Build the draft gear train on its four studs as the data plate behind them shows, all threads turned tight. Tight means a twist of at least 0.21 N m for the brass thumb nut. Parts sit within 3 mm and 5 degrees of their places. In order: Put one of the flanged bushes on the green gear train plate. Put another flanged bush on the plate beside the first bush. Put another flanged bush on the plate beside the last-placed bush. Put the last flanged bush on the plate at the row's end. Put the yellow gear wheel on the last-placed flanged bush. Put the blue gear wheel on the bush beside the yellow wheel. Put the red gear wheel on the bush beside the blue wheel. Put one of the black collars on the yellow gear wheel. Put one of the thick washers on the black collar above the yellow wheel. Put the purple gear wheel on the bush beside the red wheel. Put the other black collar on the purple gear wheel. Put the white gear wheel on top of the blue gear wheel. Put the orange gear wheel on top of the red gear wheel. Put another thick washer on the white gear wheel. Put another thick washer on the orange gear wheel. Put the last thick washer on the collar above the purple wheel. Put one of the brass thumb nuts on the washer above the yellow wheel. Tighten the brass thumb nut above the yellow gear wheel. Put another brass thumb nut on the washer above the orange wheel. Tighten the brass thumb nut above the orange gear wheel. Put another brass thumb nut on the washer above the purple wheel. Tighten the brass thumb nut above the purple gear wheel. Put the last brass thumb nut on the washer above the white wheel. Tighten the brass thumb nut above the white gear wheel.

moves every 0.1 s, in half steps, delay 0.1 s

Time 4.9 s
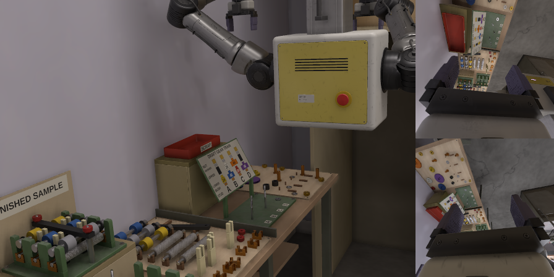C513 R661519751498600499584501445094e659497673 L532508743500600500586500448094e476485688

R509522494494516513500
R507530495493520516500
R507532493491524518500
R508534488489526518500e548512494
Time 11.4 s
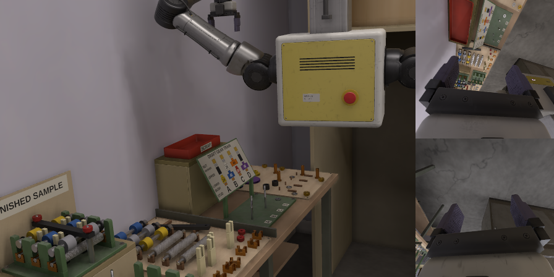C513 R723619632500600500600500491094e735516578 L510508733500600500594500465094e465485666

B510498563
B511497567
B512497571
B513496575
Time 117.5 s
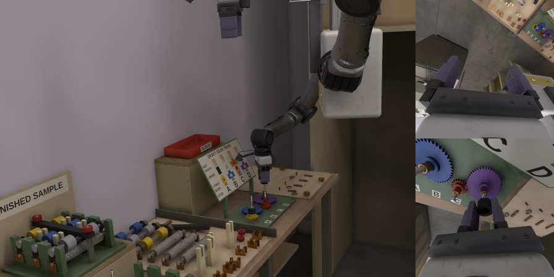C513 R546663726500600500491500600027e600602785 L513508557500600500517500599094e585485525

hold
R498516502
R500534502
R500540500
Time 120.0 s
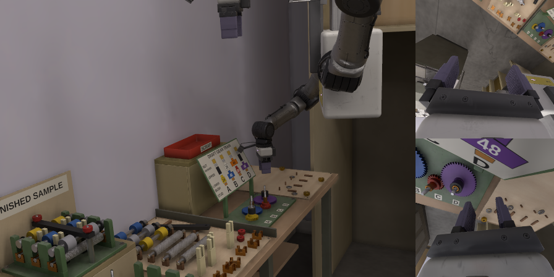C513 R550658749500600500491500600042e609585798 L513508557500600500517500598094e585485525

R509518610
R497520610
R486520608
R474520606
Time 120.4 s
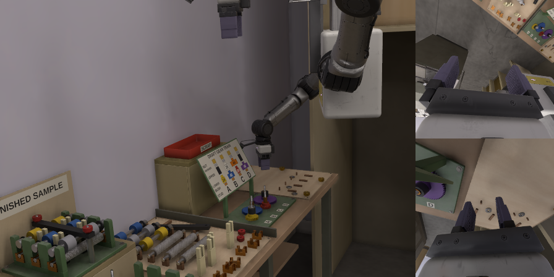C513 R550662772500600500491500600042e614576803 L513508557500600500517500599094e585485525

R461520602
R447520594
R436520588
R427518580
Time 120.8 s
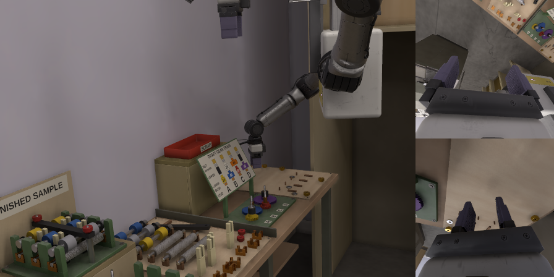C513 R540666792500600499491501600042e609578802 L513508557500600500517500599094e585485525

R419518573
R412518568
R412520564
R413522562
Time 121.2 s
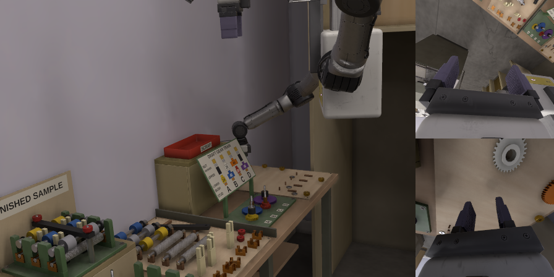C513 R523670807500600499491501600042e594587795 L513508557500600500517500599094e585485525

R420526556
R442526539
R465524522
R486520511
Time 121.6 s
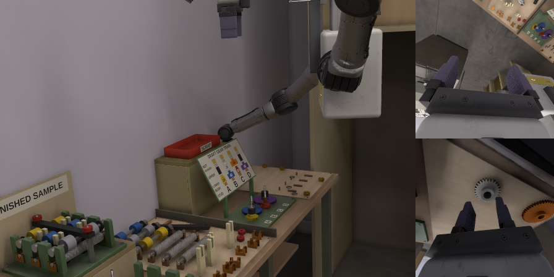C513 R511675815500600499491501600042e576591785 L513508557500600500517500599094e585485525

R494514503
hold
hold
hold
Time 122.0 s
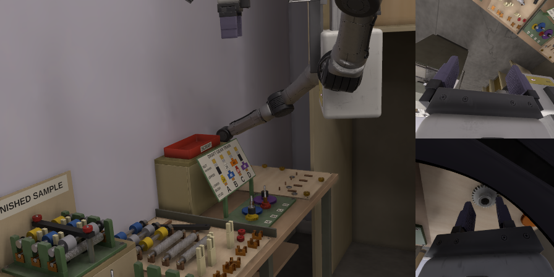C513 R510677816500600500491500600042e574592783 L513508557500600500517500599094e585485525

hold
R500518500
R502536500
R500538498
R500526500
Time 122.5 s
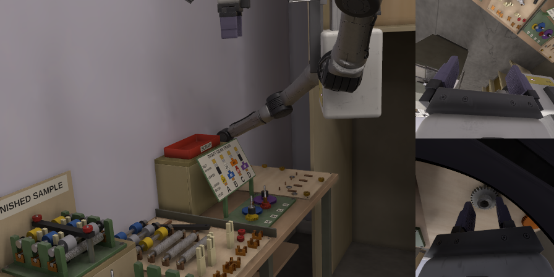C513 R510682816500600500491500600042e570594779 L513508557500600500517500599094e585485525

R500512502
hold
R500502500
R500502500500500500460
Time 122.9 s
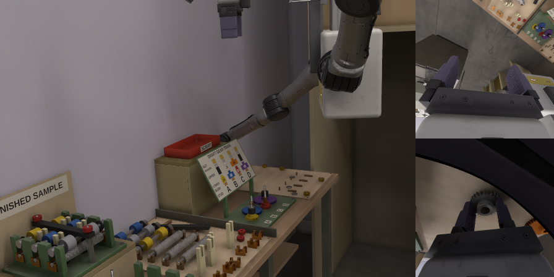C513 R510684816500600500491500600042e568595777 L513508557500600500517500599094e585485525

R498500498500500500460
R500498500500500500460
hold
hold
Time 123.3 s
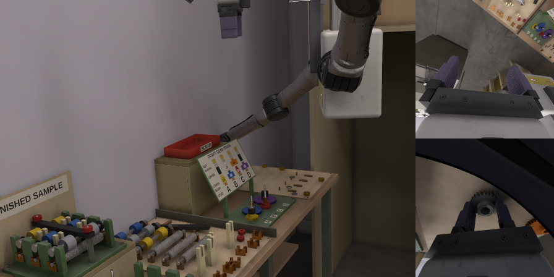C513 R510684816500600500491500600037e568595777 L513508557500600500517500599094e585485525

R500500500500500500467
hold
hold
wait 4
R509484492
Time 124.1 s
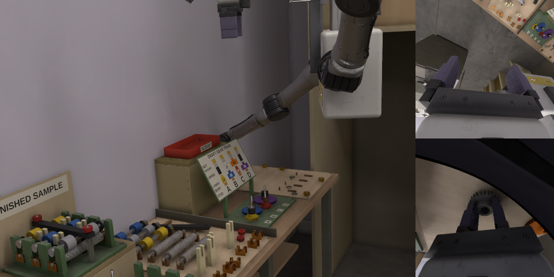C513 R510684816500600500491500600029e568595777 L513508557500600500517500599094e585485525

R519466482e577486560
R544460470e602476574
R557464456
R571472439
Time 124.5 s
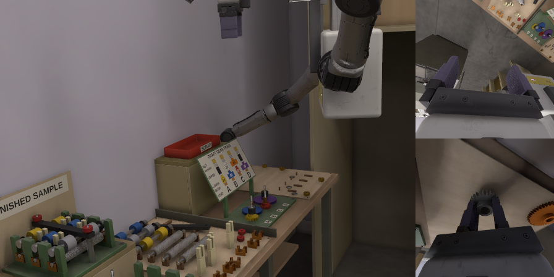C513 R517677810500600501491499600029e586591790 L513508557500600500517500598094e585485525

R579476429
R587478428
R589480426
R588482424
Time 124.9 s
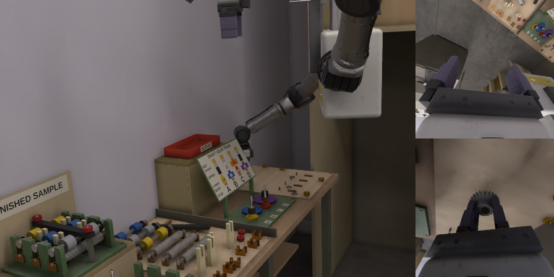C513 R534673796500600500491500600029e604584798 L513508557500600500517500599094e585485525

R586484420
R583482417
R574482410
R560482402
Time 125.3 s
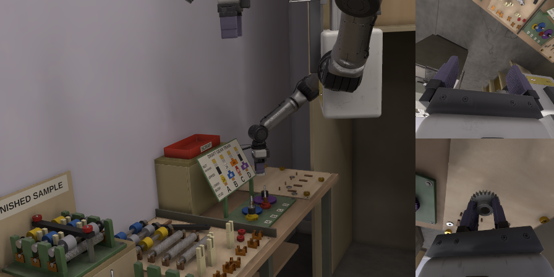C513 R551670779500600500491500600029e614578802 L513508557500600500517500599094e585485525

R547482394
R530480391
R511480388
R493480388e473552474
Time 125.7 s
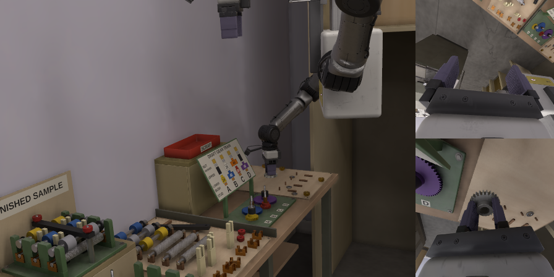C513 R558666757500600500491500600029e615582800 L513508557500600500517500599094e585485525

R477482388e459562464
R461482393
R449482395
R446484398
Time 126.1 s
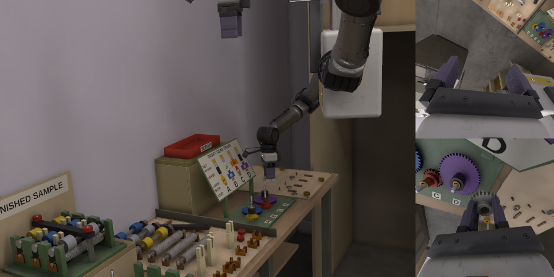C513 R551662735500600500491500600029e606596791 L513508557500600500517500599094e585485525

R442484400
R440486401
R440488401
R442494402
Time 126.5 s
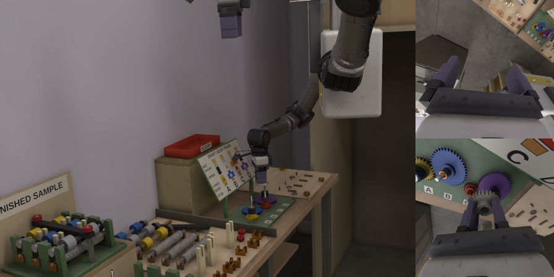C513 R539660714501600500491500600029e591608776 L513508557500600500517500599094e585485525

R445500408
R457510428
R474520456
R491522483
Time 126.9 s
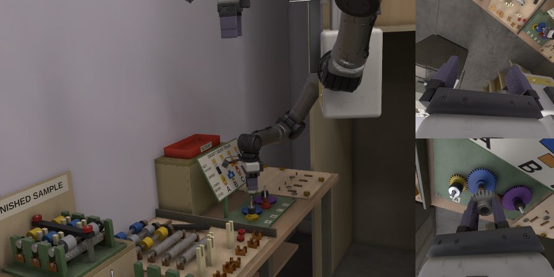C513 R530662699501600500491500600029e581615763 L513508557500600500517500599094e585485525

R499512496
hold
hold
R500514500
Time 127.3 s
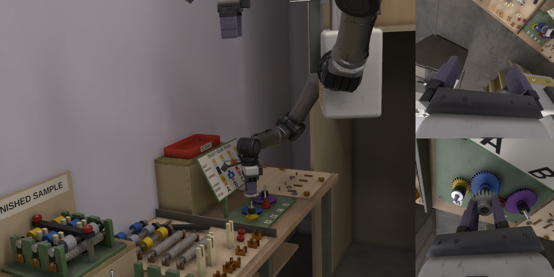C513 R530663698500600500491500600029e581615762 L513508557500600500517500599094e585485525

R500530502e502502500
R500536500e502502498
R498530500
R498526500
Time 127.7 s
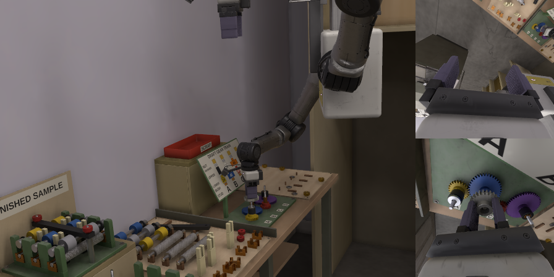C513 R530670698500600500491500600029e581616761 L513508557500600500517500598094e585485525

R500522500
R500520500
R500520500
R500518500
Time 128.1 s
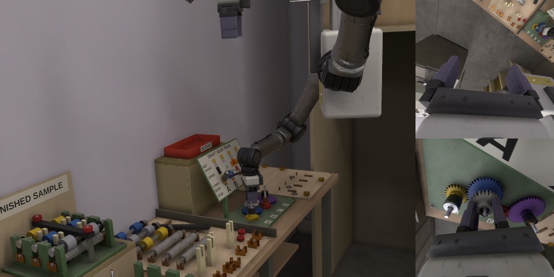C513 R530675699501600500491500600029e582617760 L513508557500600500517500599094e585485525

R500516500500500502512
R498510500
hold
hold
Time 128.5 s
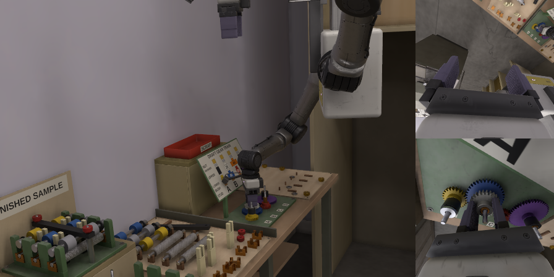C513 R530677699500600500491500600033e583617759 L513508557500600500517500599094e585485525

hold
hold
hold
hold
R502476502
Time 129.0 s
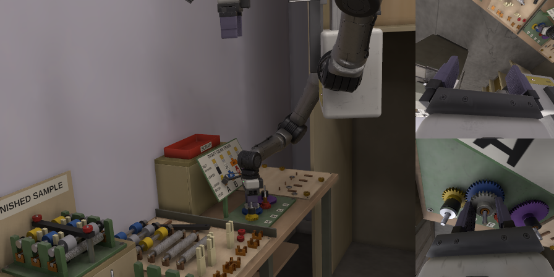C513 R530677699500600500491500600041e583617759 L513508557500600500517500599094e585485525

R503450508
R509430529
R517426554500502500500
R528440580501512504500
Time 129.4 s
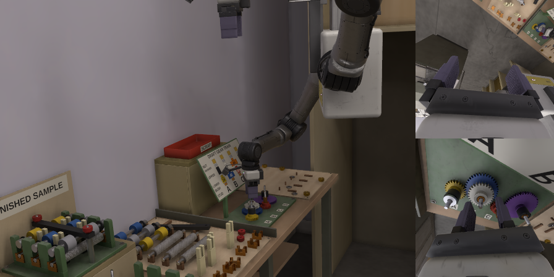C513 R532664704499600500491500600041e584614766 L513508557500600500517500599094e585485525

R535460595501522508500
R539478605502524510500
R539490607502522510500e573444581
R539496609502520510500
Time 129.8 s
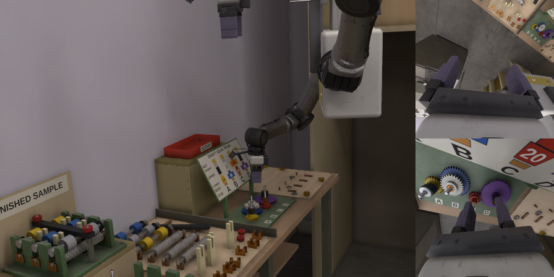C513 R539659724493600502507499600041e598604783 L513508557500600500517500599094e585485525

R539498607502518510500
R537500607502518510500
R533502610501518508500
R527500611501520508500
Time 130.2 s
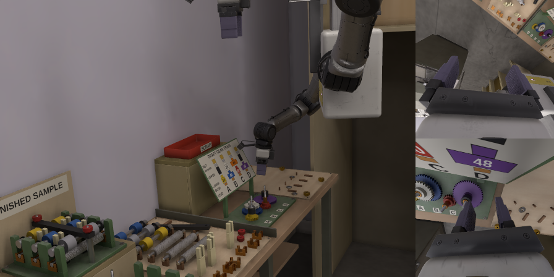C513 R546658747487599504520499598041e612590796 L513508557500600500517500598094e585485525

R522500614502520510500
R518500615502520510500
R512500616501518508500
R506500615503518508500
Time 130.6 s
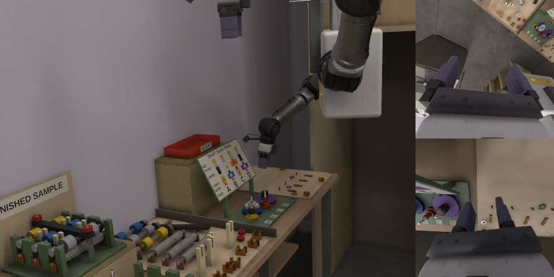C513 R550658770481598507533500594041e620574803 L513508557500600500517500599094e585485525

R502500615504520510500
R496500614506520509500
R490500615505520507500
R483500615505518507500
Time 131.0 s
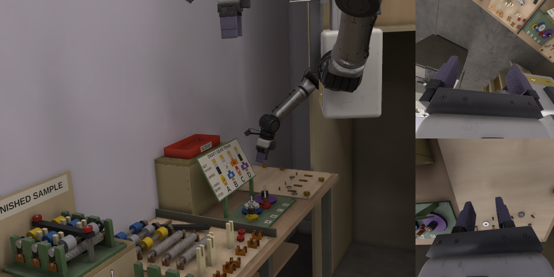C513 R549658794477596513546499589041e623565806 L513508557500600500517500599094e585485525

R479498613505518507500
R477498614505518507500
R473500612506520509500
R471504613506520509500
